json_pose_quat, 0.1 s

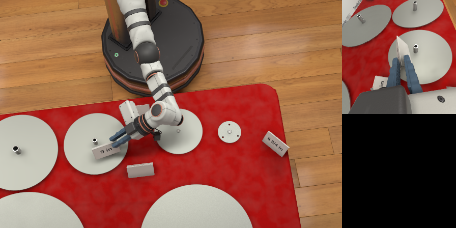R 390 -631 92, -42 -72 -55, -87 50 0, 13. Camera 946 -968 1916, -24 27 -93, 79 62 -2
{"arm": {"position": [0.390, -0.631, 0.092], "rotation": [0.412, 0.440, -0.762, 0.236], "gripper": 0.013}}

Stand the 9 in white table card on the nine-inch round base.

{"arm": {"position": [0.390, -0.632, 0.078], "gripper": 0.010}}
